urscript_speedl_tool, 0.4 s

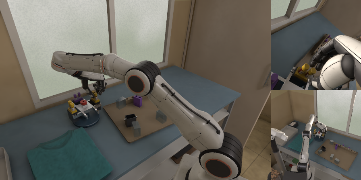R -227 545 858, 6 100 6, 72 -9 69, 23, tips 21 45 177, 33 88 178, 9 89 177, -14 56 93, -30 56 84. Base. Camera 709, 1 52 85, 100 -1 0

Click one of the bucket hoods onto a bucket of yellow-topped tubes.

speedl(in_tool([-0.147, 0.031, -0.004, 0.01, 0.14, 0.25]), a=5)
rq_move(174)
set_thumb([0.000, -0.026, 0.000])
set_index([0.000, 0.026, 0.000])
set_middle([0.000, 0.026, 0.000])
set_ring([0.000, 0.000, 0.000])
set_little([0.000, 0.000, 0.000])
set_base([0.000, 0.000, 0.000])
